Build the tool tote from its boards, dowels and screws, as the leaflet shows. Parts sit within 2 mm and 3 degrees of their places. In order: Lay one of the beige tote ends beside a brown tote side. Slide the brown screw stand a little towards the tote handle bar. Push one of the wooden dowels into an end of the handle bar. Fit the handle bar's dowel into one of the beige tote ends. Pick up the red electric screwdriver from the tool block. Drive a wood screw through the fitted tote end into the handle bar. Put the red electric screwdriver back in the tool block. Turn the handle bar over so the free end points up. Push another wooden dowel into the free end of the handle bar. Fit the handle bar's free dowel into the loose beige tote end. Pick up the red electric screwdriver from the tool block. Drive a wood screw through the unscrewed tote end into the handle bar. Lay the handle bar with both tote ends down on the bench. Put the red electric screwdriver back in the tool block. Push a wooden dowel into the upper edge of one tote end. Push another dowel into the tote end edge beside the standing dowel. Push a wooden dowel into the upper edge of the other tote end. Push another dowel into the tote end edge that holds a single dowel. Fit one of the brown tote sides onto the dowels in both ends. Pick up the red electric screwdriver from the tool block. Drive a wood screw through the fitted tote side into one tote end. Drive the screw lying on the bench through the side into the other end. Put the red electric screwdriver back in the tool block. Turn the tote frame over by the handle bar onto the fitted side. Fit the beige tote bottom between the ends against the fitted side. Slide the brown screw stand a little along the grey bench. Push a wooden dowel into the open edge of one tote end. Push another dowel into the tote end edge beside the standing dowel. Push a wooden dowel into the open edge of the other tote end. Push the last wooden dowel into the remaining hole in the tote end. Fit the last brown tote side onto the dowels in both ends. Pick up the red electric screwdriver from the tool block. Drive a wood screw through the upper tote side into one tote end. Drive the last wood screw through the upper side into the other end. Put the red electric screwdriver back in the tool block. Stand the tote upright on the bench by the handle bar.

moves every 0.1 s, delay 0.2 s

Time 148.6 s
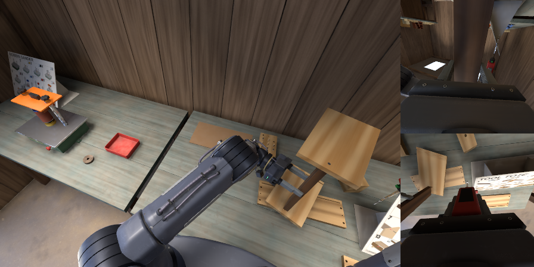C550 R659629307500600500593500463042e600548259 L594656315574501432568499574060e523599307 E512549

L499508499
L499506499
L499505499
L499504499
hold
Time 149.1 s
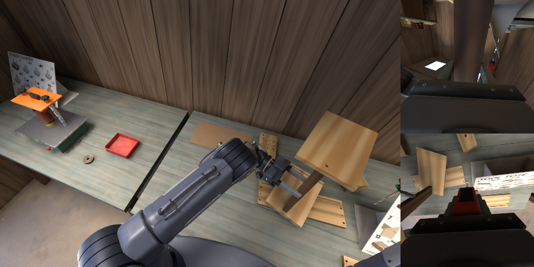C550 R659629307500600500593500463042e600548259 L594660315573501432568500573060e523603308 E512549

hold
L498499499
L498499499500501499500
hold
hold
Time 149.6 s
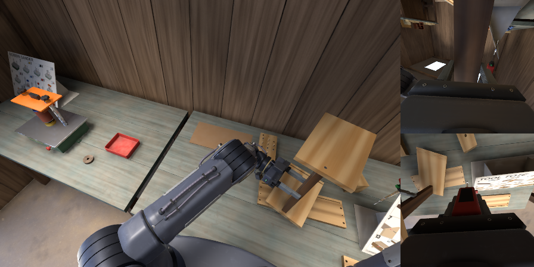C550 R659629307500600500593500463042e600549260 L594661315573501432568499573060e523604309 E512549

L499503499
L499507499
L499509499
L499511499
hold
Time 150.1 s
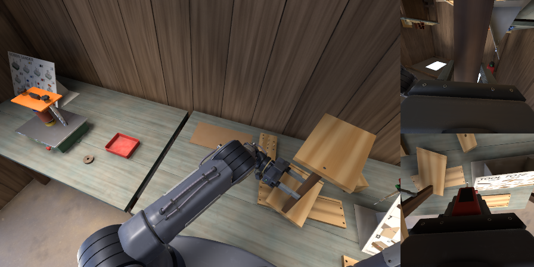C550 R659629307500600500593500463042e600549260 L595662315572500431569500572060e523606309 E512549

L498510499
hold
hold
L498513499
L498515499
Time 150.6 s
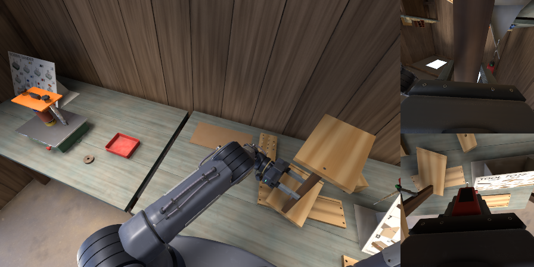C550 R659630308500600500593500463042e601549260 L595663316572498431569500572060e523608310 E512549

hold
L498515499
L498515499
hold
L498513499
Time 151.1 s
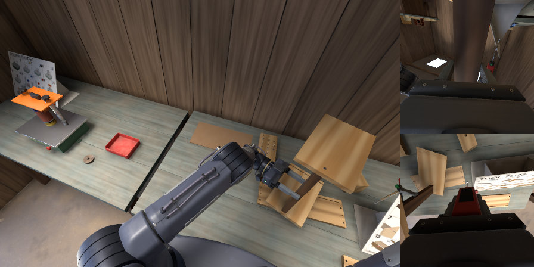C550 R660629308500600500593500463042e601549260 L595663316572496431569499572060e523609311 E512549

L498503499
L498491499
L498476500
L498462502500499501500
L498454509497498501500
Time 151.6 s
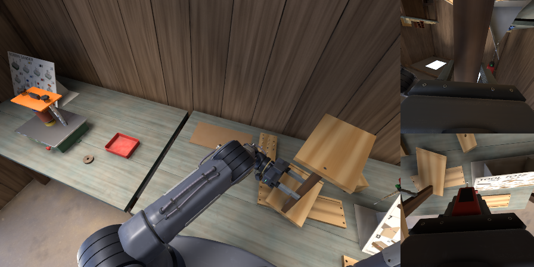C550 R659630307500600500593500463042e600549260 L594662315573501431569501573060e523606309 E512549

L497455518492497505500
L496449530487495508500
L494446536484493510500
L493445538482493511500
L491446537480493512500
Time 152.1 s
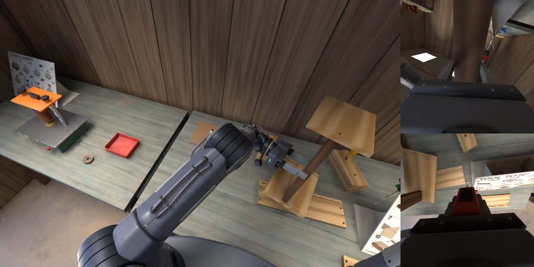C550 R659629307500600500593500463042e600548259 L593636327578500437560529574060e516587310 E512549

L490454532481493510500
L490463525485493508500e488487503
L489468523484493508500
L488470521483494508500
L485471522480493508500
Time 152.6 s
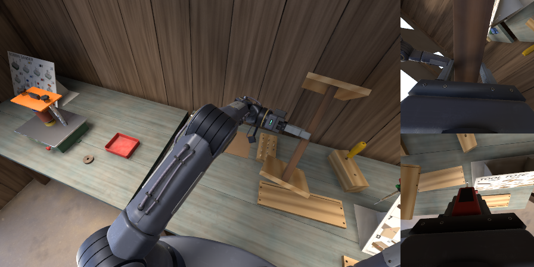C550 R659629307500600500593500463042e600548259 L588614344585499448539567563060e507577312 E512549

L482471522478492509500
L479475521476491510500
L479480517477492509500
L478487514476492508500
L477491510475493508500
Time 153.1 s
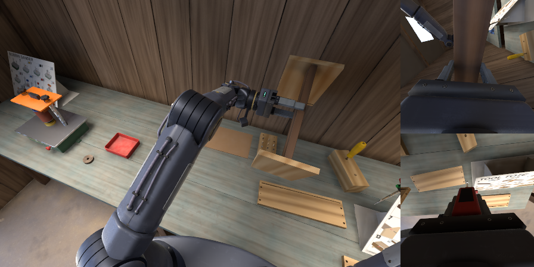C550 R659629307500600500593500463042e600548259 L581602354592497461517593533060e500569312 E512549

L477496507474492508500
L478499504475492506500
L478505501474492505500e491489495
L476510498472493505500
L475516494473493505500
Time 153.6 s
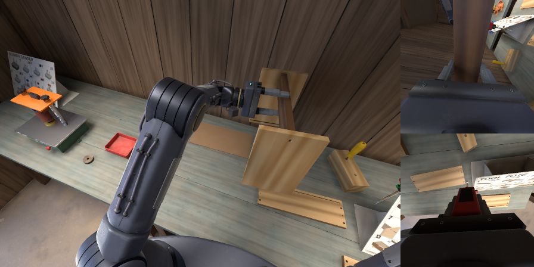C550 R659629307500600500593500463042e600548259 L568601360598497479499598480060e491559309 E512549

L473520492473493504500
L473525488472493503500
L474529486472493502500
L476529484475493502500e496500503
L479528484479494501500
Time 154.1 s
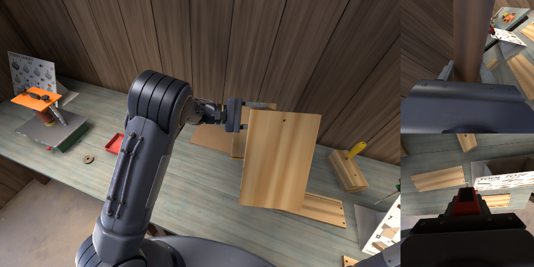C550 R659629307500600500593500463042e600549259 L555615355600499495497574433060e485555308 E512549

L480531482479495500500
L479536480477495500500
L477542475475494500500
L477548470474493499500e504524521
L477552468474494498500e507534527
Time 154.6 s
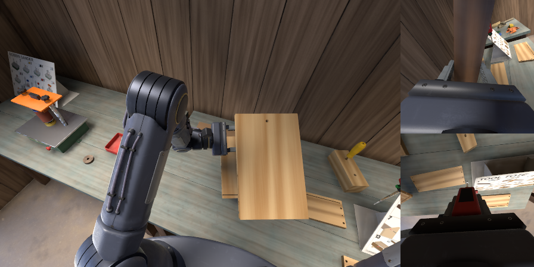C550 R659630307500600500593500463042e601549259 L544634346600501507506542409060e483560314 E512549

L480550470476495498500
L483544474480495498500
L487536479484497499500
L493528487490499499500
L497521493
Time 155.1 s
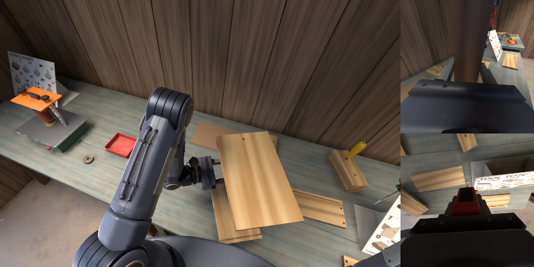C550 R659629307500600500593500463042e601549259 L535657333599502516516508402060e485576326 E512549

L499510498498500499500e505511504
Le503502500
hold
hold
hold
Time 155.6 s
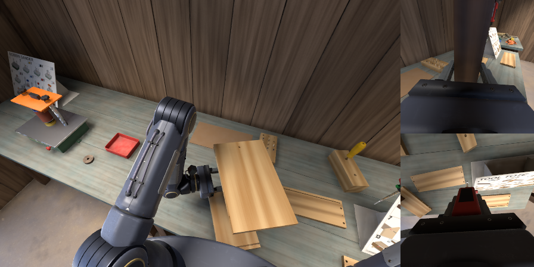C550 R659629307500600500593500463042e601549260 L534665330599504517517502401060e487587330 E512549

L498502499497500497500
L498506499496499496500
L498507499
L498505499
L499502499
L499500499
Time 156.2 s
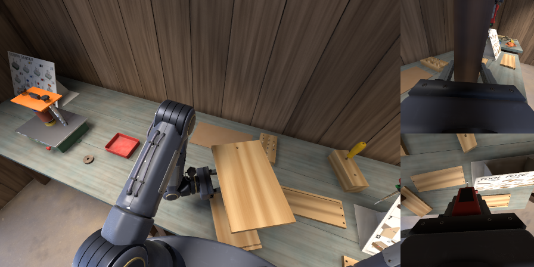C550 R659629307500600500593500463042e601549259 L534668330598501518518500402060e486591332 E512549

hold
hold
R500486499
R500473499
R492459501
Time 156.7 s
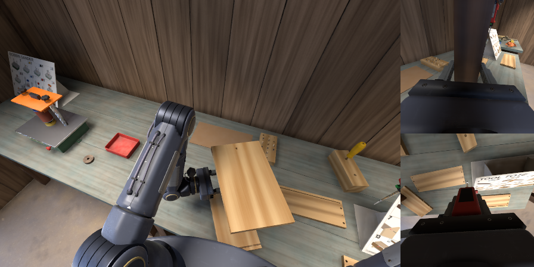C550 R660628307500600500593500463042e600549260 L534669331598501518518500402060e486592333 E512549

R480452503
R467451506
R458455508
R450460509
R447465510
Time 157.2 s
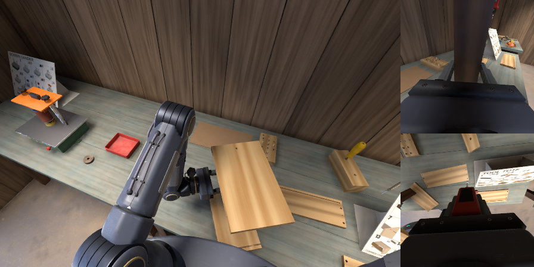C550 R648605310500600500593500463042e593543253 L534669331598501518518500402060e486592333 E512549

R446469510
R446472510
R452478509
R459482508
R461485507
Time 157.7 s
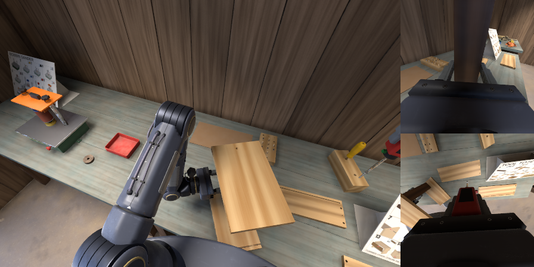C550 R621590315500600500593500463042e587538245 L534669331598501518518500402060e487592333 E512549

R459485508
R451484509
R444482511
R439483511
R439485512501500500500
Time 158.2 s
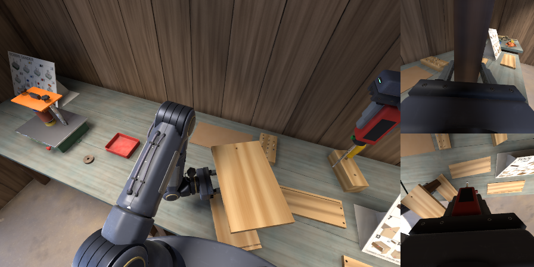C550 R598583320500600500593500463042e584537244 L534669331598501518518500402060e486592333 E512549

R441487511
R440488511
R438490512
R438493512
R440495512
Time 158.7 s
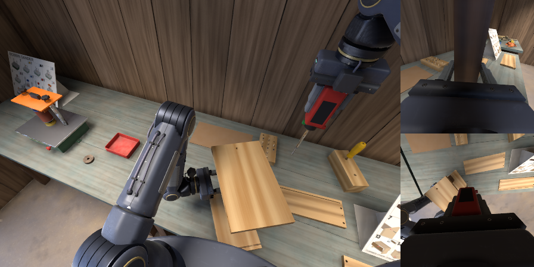C550 R565576327500600501593500463042e579537252 L534669331598501518518500402060e487592333 E512549

R439496511
R445498510
R454500508
R471505505
R485509502
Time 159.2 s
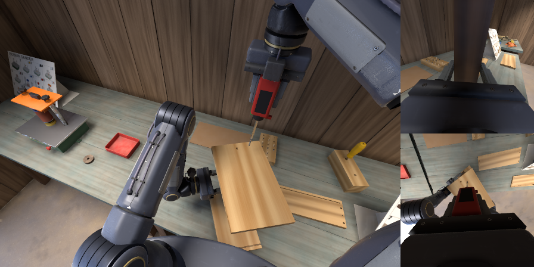C550 R536576333500600501593500463042e568538264 L534669331598501518518500402060e487592333 E512549

R496506500
hold
hold
R500499499
hold
hold
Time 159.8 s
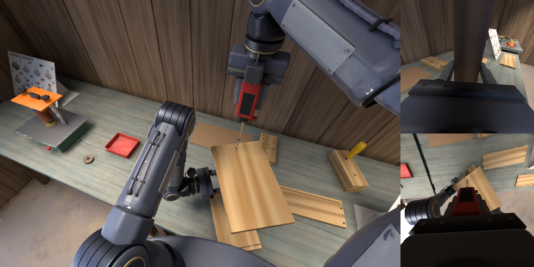C550 R532579334500600501593500463042e566538265 L534669331598501517517500402060e487592333 E512549

R501501498
R501504498
R501504499
R500503499
R500502499
hold
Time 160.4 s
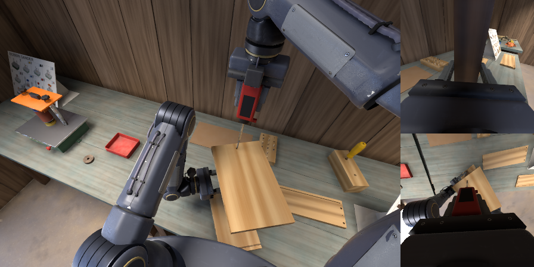C550 R533581334500600501593500463042e567538265 L534669331598501517517500402060e487592333 E512549

hold
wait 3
R500499498
hold
R500498498
R500498498
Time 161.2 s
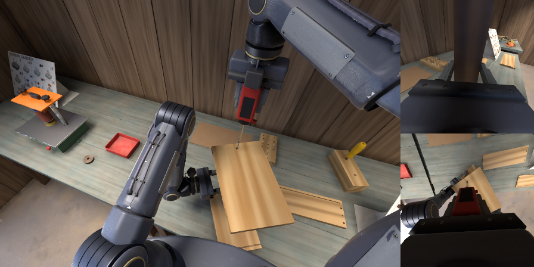C550 R533581334500600501593500463042e567538264 L534669330598501517517500402060e487592333 E512549

hold
hold
R500503499
R500508499
R500511498
R499511499
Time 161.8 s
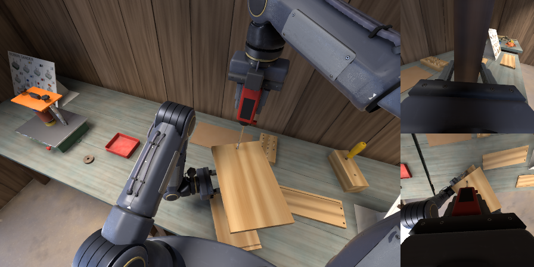C550 R533582334500600501593500463042e567538264 L534669331598501517517500402060e487592333 E512549

R499512499
R500514499
R500515499
R500514499
R501513500
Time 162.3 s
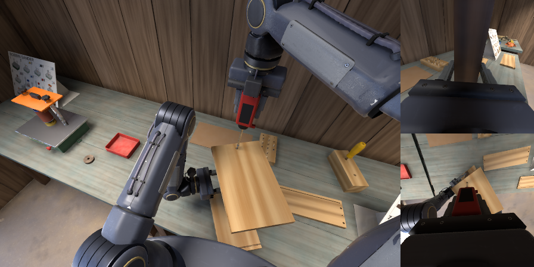C550 R533586334499600503593502463042e569538264 L534669331598501517517500402060e487592333 E512549

R501511500
R501510500
hold
hold
hold
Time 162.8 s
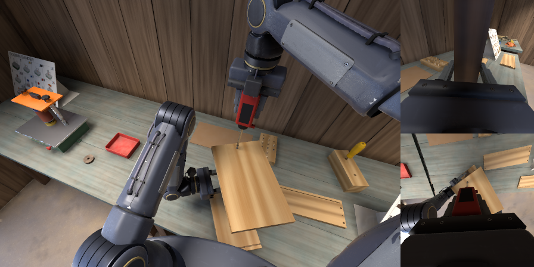C550 R533586334499600501593501463042e568538264 L534669331598501517517500402060e487592333 E512549

R500509499
R500509499
R501509499
R501510499
hold
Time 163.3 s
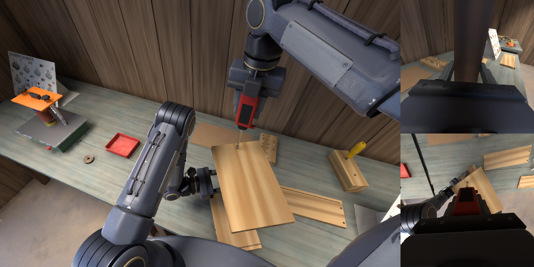C550 R533586334499600501593501463042e568538264 L534669331598501517517500401060e487592333 E512549

hold
hold
R501509499
R501510499
hold
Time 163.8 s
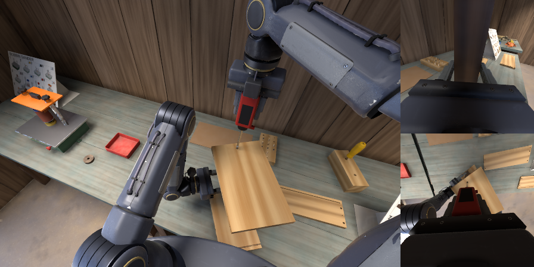C550 R533587334499600502593501464042e569538264 L534669331599501517517500401060e487592333 E512549

hold
hold
R501510500
hold
R500510499
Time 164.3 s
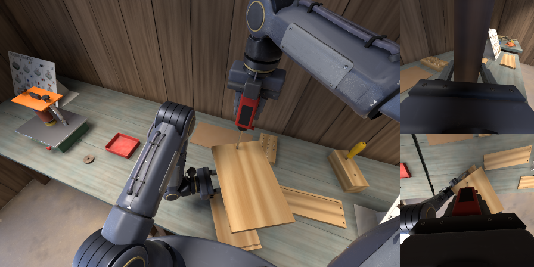C550 R533587334499600501593501464042e569538264 L534669331599501517517500401060e487592333 E512549

hold
R501510499
hold
R501510500
hold
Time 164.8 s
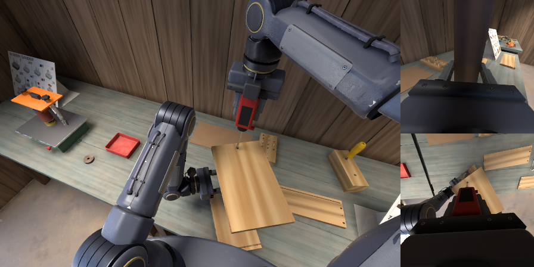C550 R533588334499600502593501464042e569538264 L534669331599501517517500401060e487592333 E512549

hold
R501510499
hold
R501510499
hold
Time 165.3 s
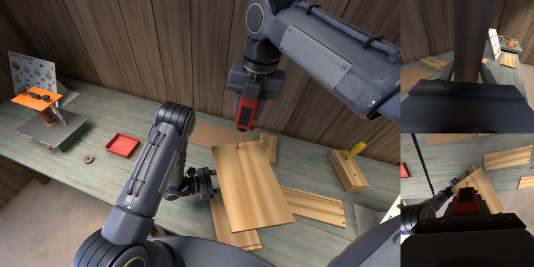C550 R533588334499600502593501464042e569538264 L534669331599501517517500401060e487592333 E512549

hold
R501510499
hold
hold
R501510500
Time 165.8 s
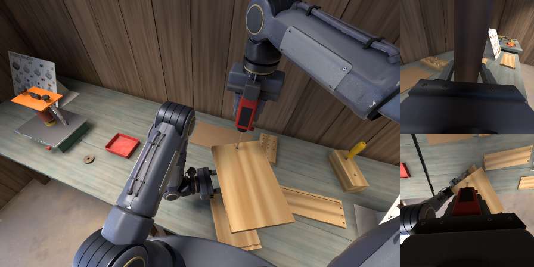C550 R533588334499600502593501464042e569538264 L534669331599501517517500401060e487592333 E512549

hold
hold
R501510499
hold
hold
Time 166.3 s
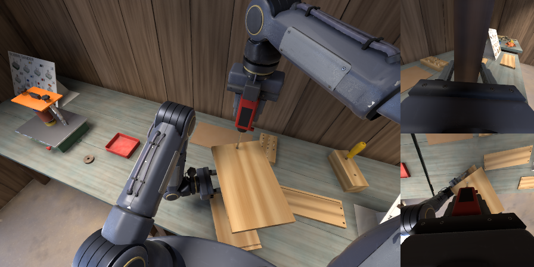C550 R533589334499600501593501464042e569538264 L534669331599501517517500401060e487592333 E512549

hold
R501510500
hold
R501510499
hold
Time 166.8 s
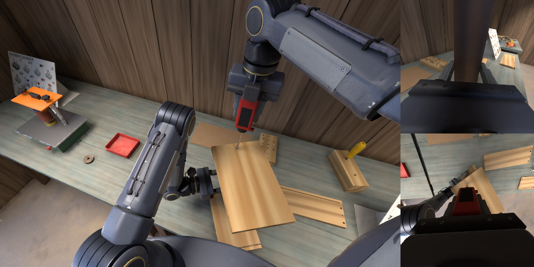C550 R533589334499600501593501464042e569538264 L534669331599501517517500401060e487592333 E512549

R501510499
hold
hold
R501510500
hold
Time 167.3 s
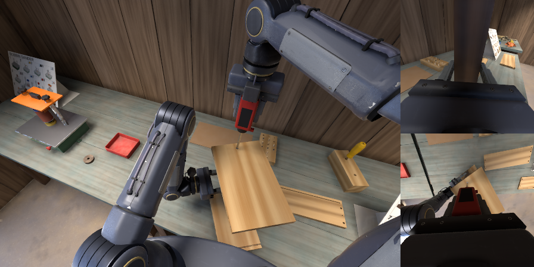C550 R533589334499600502593501464042e569538264 L534669331599501517517500401060e487592333 E512549

R501511499
hold
R501510499
hold
R501510500
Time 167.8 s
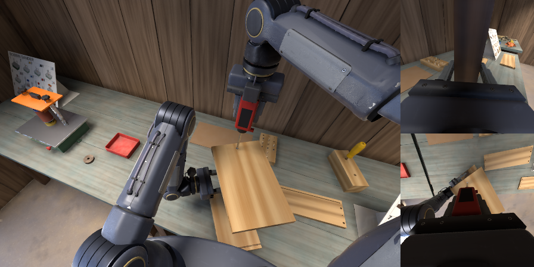C550 R533589334499600502593501464042e569538264 L534669331599501517517500401060e487592333 E512549

hold
hold
R501511499
hold
hold
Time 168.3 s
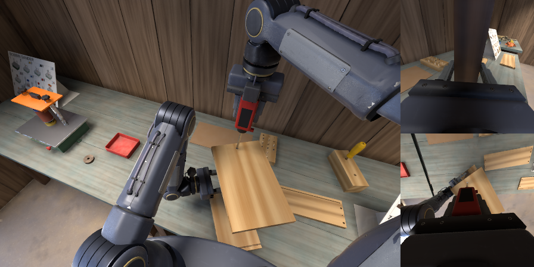C550 R533589334499600501594501465042e569538264 L534669331599501517517500401060e487592333 E512549

R501510500
hold
hold
hold
R501503499
